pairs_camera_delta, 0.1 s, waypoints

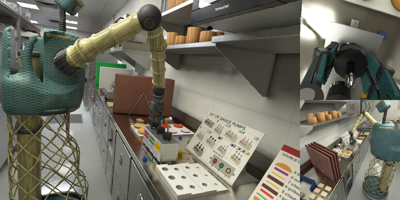R 36 156 1306, -10 97 21, 94 3 33, 52. Base. Camera 544, 11 -98 -19

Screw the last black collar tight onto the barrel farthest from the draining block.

position x=+1 y=+0 z=+2 rotation rx=-4.5 ry=+36.9 rz=+8.5 grip=-13 | base forward=+0 left=+0 turn_left=+0.0
